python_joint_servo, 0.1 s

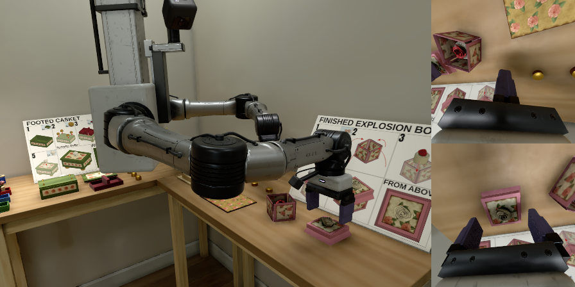R joints 82 50 -86 90 85 -88 7, 570 -319 864, 0 0 -100, -54 84 0, 88. L joints 89 10 -95 98 87 -70 96, 461 -97 883, 3 -24 -97, -12 96 -25, 0. Torso joints 311. Base. Camera 316 -1012 1207, -3 98 -22, 100 2 -5
right.servo_j([1.425, 0.879, -1.498, 1.577, 1.475, -1.534, 0.128])
right.gripper.move(0.088)
left.servo_j([1.561, 0.175, -1.667, 1.714, 1.521, -1.228, 1.668])
left.gripper.move(0.000)
torso.move(0.311)
base.move(0.000, 0.000, 0.000)

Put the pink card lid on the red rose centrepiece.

right.servo_j([1.384, 0.874, -1.506, 1.567, 1.449, -1.493, 0.125])
